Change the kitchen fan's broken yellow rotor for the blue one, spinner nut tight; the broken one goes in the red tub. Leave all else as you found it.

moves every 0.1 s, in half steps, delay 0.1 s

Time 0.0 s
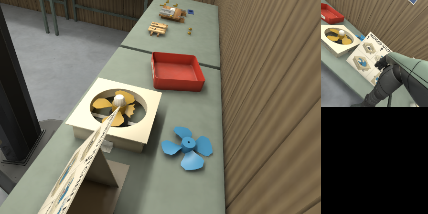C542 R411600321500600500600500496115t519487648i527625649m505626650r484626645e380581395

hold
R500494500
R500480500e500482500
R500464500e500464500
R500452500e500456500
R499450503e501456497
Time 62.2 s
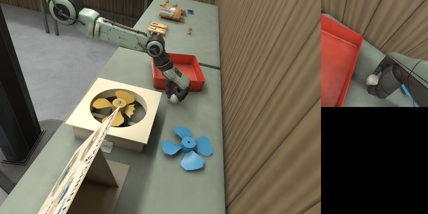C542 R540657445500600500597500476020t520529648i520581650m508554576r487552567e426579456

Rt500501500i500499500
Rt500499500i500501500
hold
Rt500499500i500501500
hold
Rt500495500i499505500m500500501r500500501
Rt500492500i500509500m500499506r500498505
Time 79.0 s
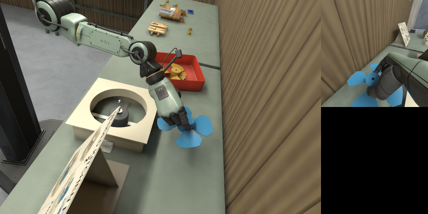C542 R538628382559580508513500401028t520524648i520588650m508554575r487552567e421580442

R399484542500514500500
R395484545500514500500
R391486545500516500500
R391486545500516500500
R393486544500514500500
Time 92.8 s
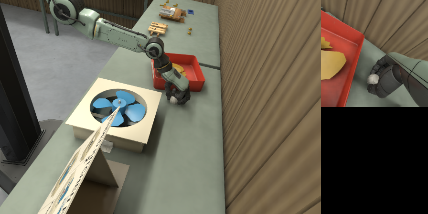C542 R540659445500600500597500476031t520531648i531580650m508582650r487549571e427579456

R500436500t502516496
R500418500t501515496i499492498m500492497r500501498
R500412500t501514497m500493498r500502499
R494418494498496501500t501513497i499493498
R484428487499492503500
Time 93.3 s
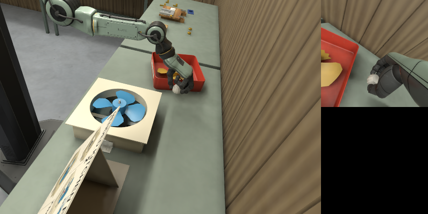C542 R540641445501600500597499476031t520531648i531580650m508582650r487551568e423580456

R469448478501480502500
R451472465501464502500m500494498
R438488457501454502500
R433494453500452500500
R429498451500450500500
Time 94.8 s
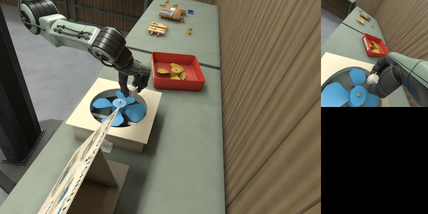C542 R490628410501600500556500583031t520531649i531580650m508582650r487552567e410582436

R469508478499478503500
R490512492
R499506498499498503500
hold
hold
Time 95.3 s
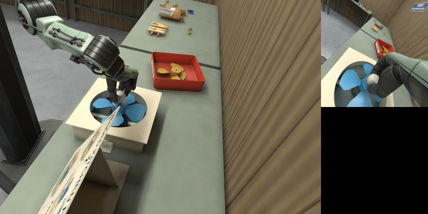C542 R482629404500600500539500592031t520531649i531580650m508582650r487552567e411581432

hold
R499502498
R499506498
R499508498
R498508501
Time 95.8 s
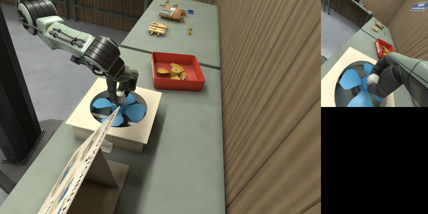C542 R481630404500600500539500592031t520531649i531580650m508582650r487552567e411581432

R498510501
R500510500
R500510500
R500510500
hold
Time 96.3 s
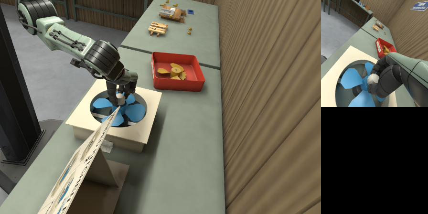C542 R481633404500600500539500592031t520531649i531580650m508582650r487552567e411581432

R500500500t501516496i499492498m500492497
hold
hold
hold
hold
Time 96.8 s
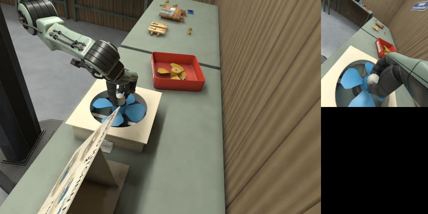C542 R481633404500600500539500592031t520531648i531580650m508582649r487552567e411581432

hold
R499500498500520500500
R499500498502542499500
R500502500502566499500
R501502502500584500500t501516496
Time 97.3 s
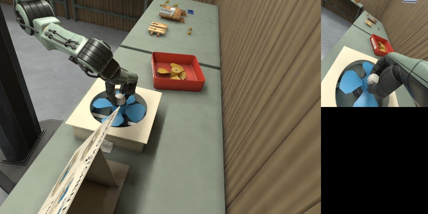C542 R481633404500600500558500581031t520531648i531580650m508582649r487552567e408583434

R501502502500588500500t501517496i498491498
R500502500500584500500
R500502500499580498500
R500502500497572499500
R500500500497568499500
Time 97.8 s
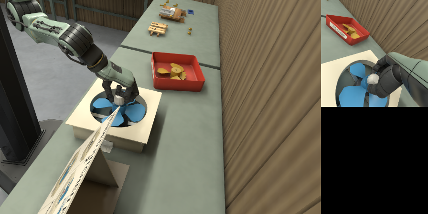C542 R481633404500600501599500516031t520531648i531580650m508582649r487552567e391589450

R500502500499564498500
R500502500499560498500
R500500500498558501500
R500502500498556501500t502516496i499492498m500492498
R499502498500554500500
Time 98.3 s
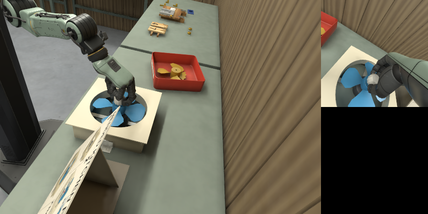C542 R482633404500600501591501458031t520531648i531580650m508582649r487552567e382590459

R499500498500554500500
R500502500498556501500
R500502500498556501500
R499502498500558500500t501515496
R499502498500562500500
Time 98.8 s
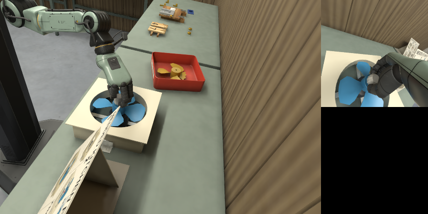C542 R482633404500600500557500418031t520531648i531580650m508582650r487552567e382590460

R500502500501564502500m500493498
R500502500501566502500
R499502498501572502500
R500502500501578502500
R500502500501582502500
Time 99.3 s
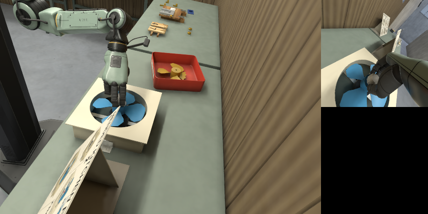C542 R482633404501600500494500400031t521531648i531580650m508582650r487552567e394589457

R499502498501586502500
R499500498501566502500t500508498i499496499m500496499
R499500498502522503500t500501500i500501500m500501500
R497498499501490502500t501500500
R497498499500478500500t501500500i500501500m500501500
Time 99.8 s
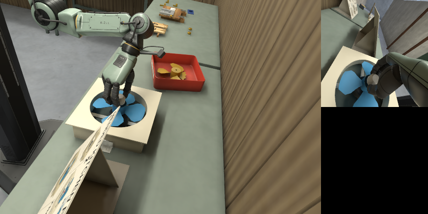C542 R482633404500600500447500416033t521529649i531581650m508582650r487552567e412584453

R500500500500460500500t499500500i500501500m500501500
R503500501502434499500t499500500i500502500m500502500
R500500500502420499500t498496500i500505500m500505500r500500501
R498498501499418498500t498495500i500507500m500505500r500498505
R498498501498422497500i500505500r500499506
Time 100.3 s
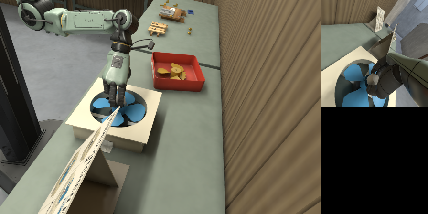C542 R482633404499600501497501400040t521526649i531585650m508586650r487552568e399588456

R501498502498426497500t499498500r500499506
R502498499501432497500r500499506
R502498499501438497500r500498505
R500498500498440497500r500498504
R500496500498440497500
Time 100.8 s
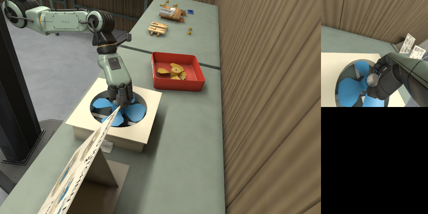C542 R482633404499600501558502418047t520523649i531589650m508588650r487549578e384590459

R500496500501442497500
R502496499501444497500r500500501
R502498499501444497500
R500500500499444498500
R499500498499444498500
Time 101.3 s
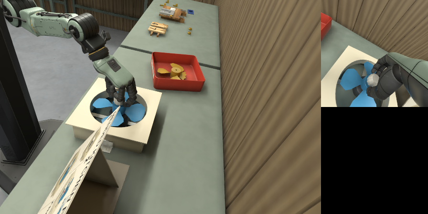C542 R482633404499600500592501461047t520523649i531589650m508588650r487548580e382590459

R499498498502442499500
R500498500502440499500
R502498499500434500500
R500500500501430502500
R499500498501426502500
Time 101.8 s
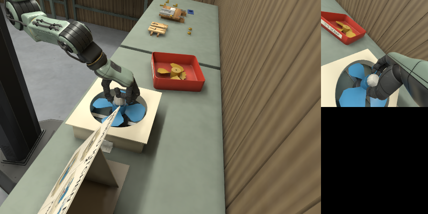C542 R482633404500600500598500520047t520523649i531589650m508588650r487548580e389589452

R499500498501420502500
R501500497501414502500
R501500497501410502500
R500498500501414502500t500502500i500498500m500498500
R501498502503452501500t500505500i500495500m500495500
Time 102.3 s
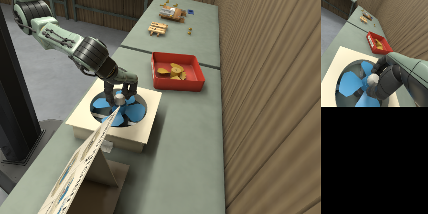C542 R481633404501600500554500584047t520523649i531589650m508588650r487548580e405584436

R501498502501496502500t500505500
R498500501499518503500t500505500i500495500m500495500
R498500501501528502500t500504500i500495500m500495500
R498500501500554500500t500501500i499500500m500499500
R500500500498580501500t501509498i499497499m500496498r500500498
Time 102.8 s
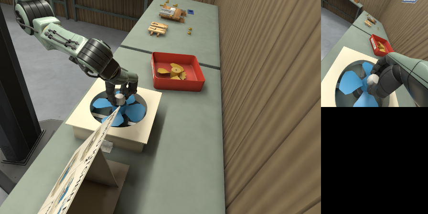C542 R482633404500600501558500582034t519528649i531581650m508582650r487548580e408582434

R499500503500588500500t502519495i499493498m500492497r500500496
R499500503499584498500t503526493i499488497m499489496
R499498503499578498500t503525493m499489496r500500496
R501498502500572500500t504525493i499487497m499487496r500500497
R501500502498568501500t504524493r500500497
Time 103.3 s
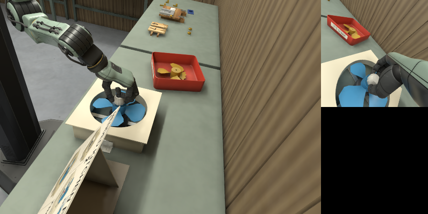C542 R481633404500600501598500517032t518531648i531581650m508582649r487548575e392589450

R501498502497566499500t504523493i498488497m500488496r500501497
R500498500497562499500t503522494i498490497r500501497
R500500500497558499500t503520495i498491498m500490497r500501497
R500498500497556499500t503519495r500501497
R500498500500556500500t503518495i499491498m499491497
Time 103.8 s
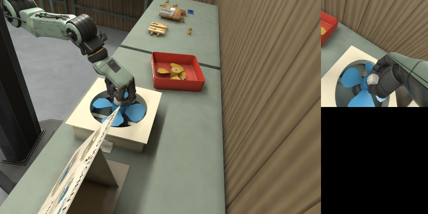C542 R482633404500600501591500459032t519531648i531581650m508582650r487550570e382590459

R502500499500556500500t502517496i499491498r500501498
R500500500498556501500t502516496r500502499
R500498500498556501500i499492498m500492497
R500500500498558501500
R500500500500560500500
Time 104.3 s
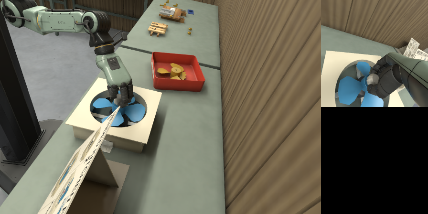C542 R482633404500600500557500418032t520530649i531581650m508581650r487552568e382590460

R500498500501564502500
R502500499501568502500
R502500499501572502500
R500500500501578502500
R499500498501584502500
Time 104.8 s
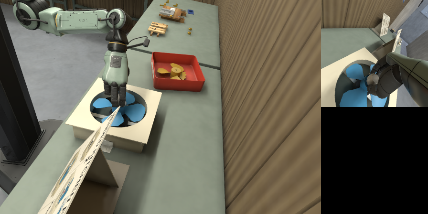C542 R482633404501600500494500400032t520530649i531581650m508581649r487552568e394589457

R499500498501586502500
R499498498499568503500
R499498498502532503500t501518496
hold
hold
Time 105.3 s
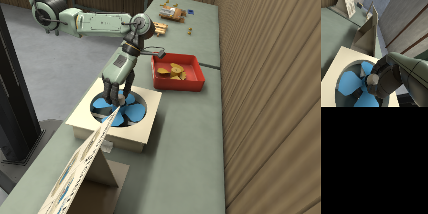C542 R482633404500600500442500418032t519530649i531581650m508581649r487552568e413584452

R499498498500500500500
hold
hold
R499500498500492500500t501509498i499496499m500496499
R500500500500486500500t500499500i500499500m500499500
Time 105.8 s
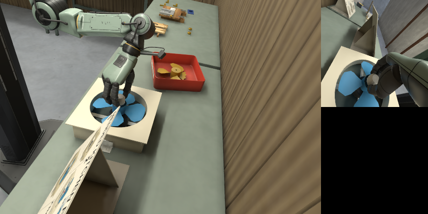C542 R482633404500600500443500418032t519530649i531580650m508581649r487552568e413584452

R500500500500480500500i500501500m500501500
R500500500502472499500m500501500
R500500500502448499500t499500500i500501500m500502500
R498500501500424500500t500499500i500501500
R497500502499418498500t500495500i500505500m500505500r500500501
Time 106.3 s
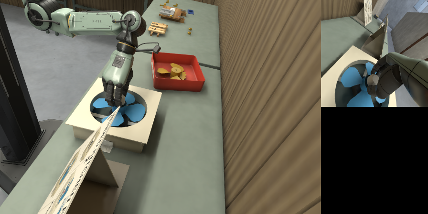C542 R482633404499600501474501403036t519527649i531582650m508583650r487552568e405586454

R498500501499422498500i500506500m500505500r500498505
R500500500499426498500t500497500i500505500r500497508
R501500502501432497500m500502500r500497508
R501500502501436497500r500499506
R498500501501440497500r500500504
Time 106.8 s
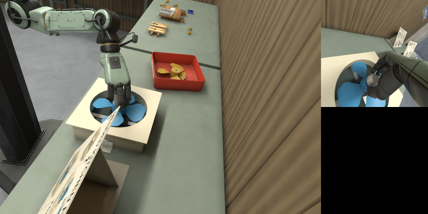C542 R482633404499600501543501410046t519523649i531588650m508588650r487549576e387590458

R498500501501442497500t500501500
R500500500499442498500r500500501
R500500500499444498500
R500502500502444499500
R500500500502444499500
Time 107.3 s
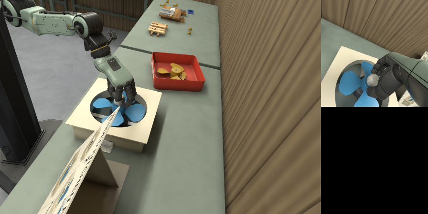C542 R482633404499600500585500447046t519524649i531588650m508589650r487549579e381590460

R499500498502444499500
R499500498502444499500
R500500500500442500500
R500500500500436500500
R497500499503432501500
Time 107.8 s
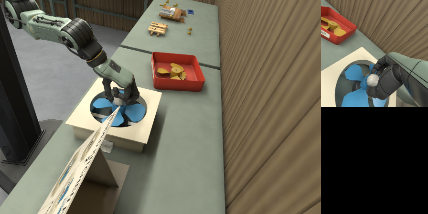C542 R482633404500600500600500500046t519524649i531588650m508589650r487549579e386590456

R499500498503428501500
R500500500501422502500
R500500500501416502500
R499500498501412502500
R499500498501410502500
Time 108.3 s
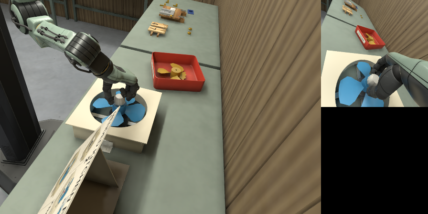C542 R481633404500600500573500568046t519524649i531588650m508589650r487549579e400586441

R500498500501432502500t500504500i500497500m500497500
R502498499501476502500t500505500i500495500m500495500
R500498500501508502500t500505500
R497500502501522502500t500505500i500495500m500495500
R499500503501540502500t500500499i500499500m500499500
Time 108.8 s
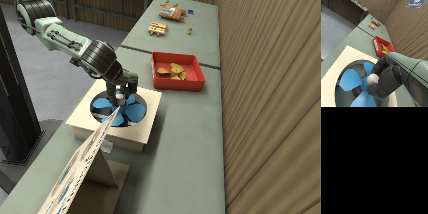C542 R482633404500600500548500588037t519528649i531584650m508584650r487549579e409582433

R501500502500568500500t501507498i500497499m500497499
R501502502498586501500t502518495i499493498m500493497r500500497
R499500503500586500500t503527493i498488497m500488496
R499500503499582498500t503526493r500500496
R501500502497576499500t504526493i498488497m499488496r500500497
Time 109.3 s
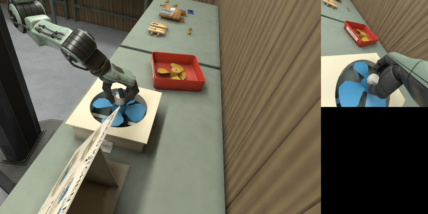C542 R481633404499600501592500538031t518532648i531581649m508582649r487549577e396587445

R501498502497570499500r500500497
R501498502499566498500t504524493r500500497
R501500502499562498500t503522494i499489498m500489497r500501497
R503498501497560499500t503521494m500490496r500501497
R503498501498558501500i499490498m500491497r500501497
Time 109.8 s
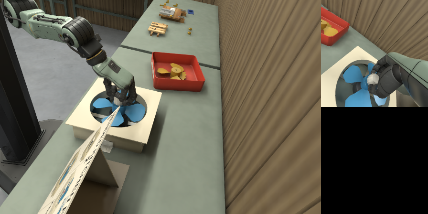C542 R481633404500600501597500475031t518532648i531581650m507581649r487549572e384590457

R503500501498556501500t503518495i499491497m500492497r500501497
R502500499497556499500t503517496i499492498
R500500500498556501500t503516496i499493498m500493498r500501498
R500500500500556500500
R502500499500556500500
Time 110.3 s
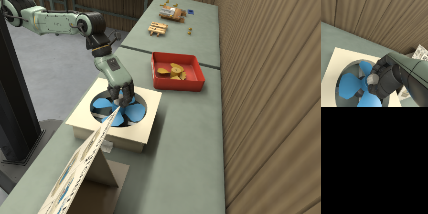C542 R482633404500600501570501428031t519531648i531581650m508581649r487551568e381590460

R502500499498560501500
R502500499498564501500
R502500499499564503500
R502500499501570502500
R501500497501576502500
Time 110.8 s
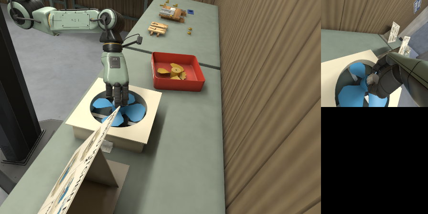C542 R482633404501600500517500401031t519531648i531581650m508581649r487551567e389589458

R501500497501580502500
R501500497499586503500
R501500497501582504500t501512497i499494498m500495498
R501500497502544503500t500504499i500498499m500498499
R499498498501504502500t501500500i500501500m500501500
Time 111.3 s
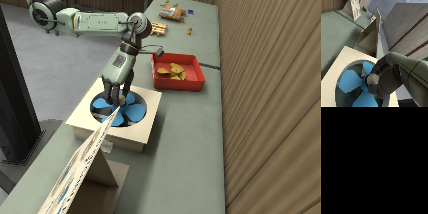C542 R482633404500600500446500416031t518531648i531580649m508581649r487551567e410585453

R497498499501484502500t501500500
R498500501501472502500t501500500i500502500m500501500
R500502500502448499500i500502500m500502500
R500502500502424499500t500498500i500503500m500503500
R498500501500418500500t500495500i500505500m500506500r500499503
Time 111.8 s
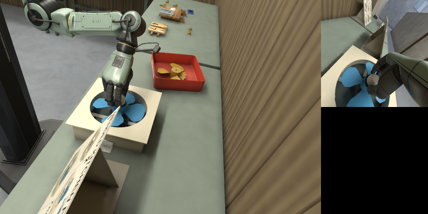C542 R482633404500600501474501403036t520528648i531583649m508583649r487551567e405587454

R496498501499422498500t500494500i500505500r500498507
R498500501499424498500t500497500r500497508
R501500502499430498500m501501500r500498508
R501500502501436497500
R500500500501440497500r500500503
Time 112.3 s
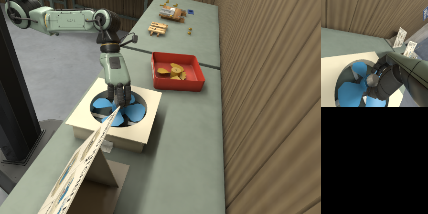C542 R482633404499600500543501410046t519523648i531588649m508589649r487548577e387590458

R499500498501442497500r500500502
R498500501501442497500
R498500501499442498500
R500500500500444500500
R500500500502444499500
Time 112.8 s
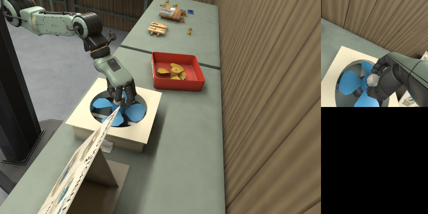C542 R482633404500600500585500447046t519523648i531588649m509589649r487548580e381590460

R500500500502444499500
R499500498500444500500
R499500498500442500500
R500500500502438499500
R500500500503432501500
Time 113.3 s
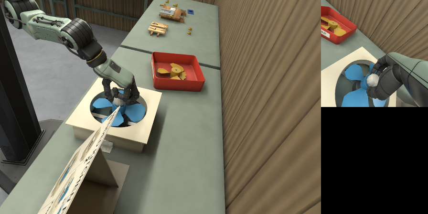C542 R482633404500600500600500500046t519523648i531588649m509589649r487548580e386590456

R499500498501428502500
R499500498501422502500
R500500500501416502500
R500498500503412501500
R499500498501408502500
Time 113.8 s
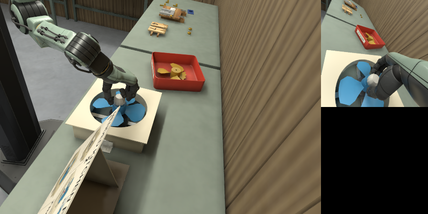C542 R481633404501600499573500568046t519523648i531588649m509589649r487548580e400586441

R500498500501430502500t500503500i500498500m500497500
R501498502502476503500t500505500i500494500m500496500
R500498500501510502500i500492500m500496500
R498500501500522500500t500504500i500497500m500496500
R498500501500540500500t500503500i500497500m500496500
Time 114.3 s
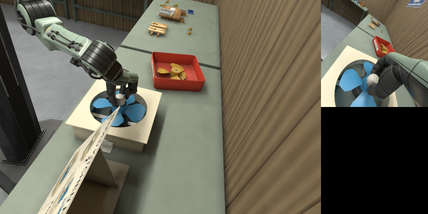C542 R482633404500600500548500588037t520528648i531582649m508585649r487548580e409582433

R500500500501568502500t500499500m500496500
R501502502501586502500t501506499i499498500m500498499r500501499
R499500503498586501500t502517496i498493499m499494498r500500497
R498500501497582499500t503528492i498489497m499489496r500500496
R500500500499576498500i499489497
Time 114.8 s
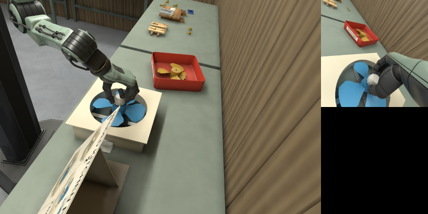C542 R481633404499600501592501538032t519531648i530581650m508582649r487548578e396587445

R501498502499570498500t503526493i499487497m500487496r500500496
R501498502497566499500t503525493
R500498500497562499500t503524493i498488497r500500497
R500498500497560499500t503521494i498490497m499489496r500501497
R500498500498558501500t503518496i498491498m499490497r500501497
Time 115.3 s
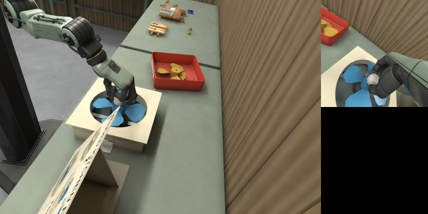C542 R482633404500600501597500475031t519532648i531580650m508582650r487548573e384590457

R502500499498556501500t503515496i498492498m500492497r500501497
R502500499498556501500t503514497i499492498r500501497
R500498500500556500500t502514497i499493498m500493498
R500500500500556500500r500502499
R500500500498556501500t501514497r499502499
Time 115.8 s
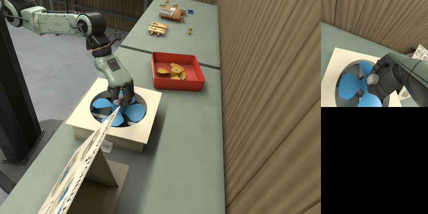C542 R482633404500600501569501428031t520531648i531580650m508582650r487550568e381590460

R500500500498558501500t501514497i499494498m500494498
R500500500500562500500
R499500498501566502500
R501500497501570502500
R502500499501576502500t501515496i498493498m500493497
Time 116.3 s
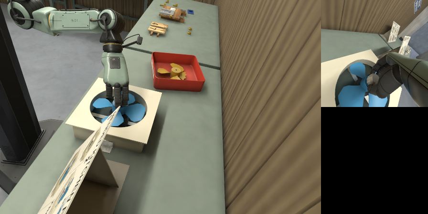C542 R482633404500600501517501401031t519530648i531580649m508582650r486552567e389589458

R499500498499582503500
R499500498499586503500t502516496i498492498
R499498498501582502500t502518495m500492497
R499498498501550502500t502520495i499491498m499491497
R499498498501516502500t502521495i499490498
